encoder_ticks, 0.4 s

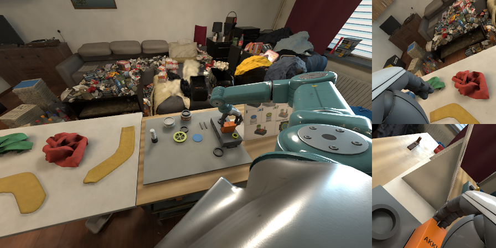R joints 75 83 -94 103 61 -99 145, 314 -565 108, -1 0 -100, -51 -86 0, 63, tips 15 7 125, 21 85 125, 4 86 125. L joints 125 50 -73 101 88 -103 50, 450 249 526, 0 0 -100, -100 0 0, 96, tips 15 12 123, 21 -106 124, 4 -106 125. Torso joints 386. Head -42 45. Camera 105 -55 595, 53 -47 -70, -67 -75 0
2902,2990,973,3219,2737,927,3696,63,15,7,125,21,85,125,4,86,125,3470,2616,1222,3192,3055,873,2616,96,15,12,123,21,-106,124,4,-106,125,386,1573,2555

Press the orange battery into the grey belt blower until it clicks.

2891,2983,968,3211,2733,942,3702,49,19,54,113,20,53,119,4,68,121,3470,2616,1222,3193,3055,873,2616,96,15,12,123,21,-106,124,4,-106,125,386,1574,2555
